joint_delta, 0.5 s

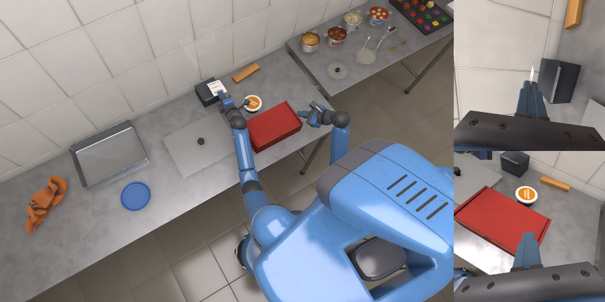R joints 14 6 136 28 -99 136, 526 -220 185, 69 30 -66, 60 -75 28, 0. L joints -15 30 76 -23 -35 111, 807 66 163, 96 -4 -26, -26 3 -96, 0. Torso joints 656. Base. Camera -3 386 1496, 36 -15 -92, -43 -90 -2

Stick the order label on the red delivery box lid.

R490484501502506576500 L532434663972334015504 B500500500
